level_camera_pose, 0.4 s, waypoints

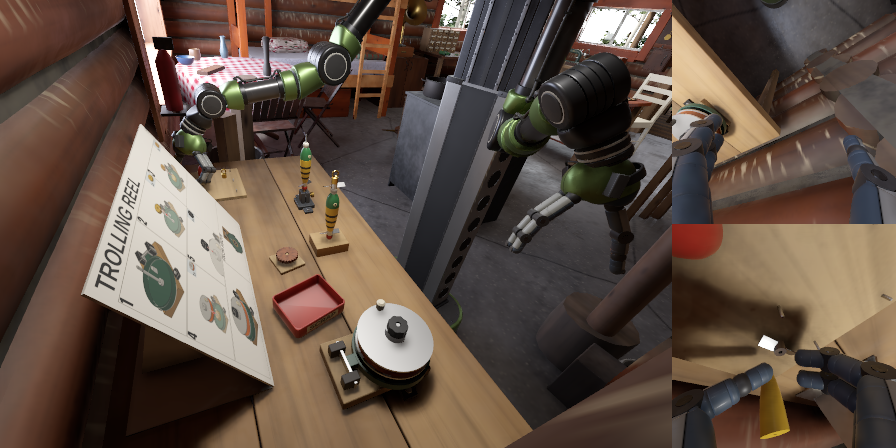R -362 446 737, 7 88 -46, 96 -18 -19, 21, tips 0 -19 128, 12 18 130, -12 19 130. L 387 284 355, -8 96 -26, 96 1 -26, 126, tips 0 75 145, 12 -74 147, -12 -74 147. Base. Camera 1318, 5 59 81, 100 -9 0
R409611434507588454596482481021t500500500i500500500m500500500 L597571339492596474596501474126t500500500i500500500m500500500 B500500500

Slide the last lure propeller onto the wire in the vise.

R410615434507589454597483480018t500501500i500499500m500498499
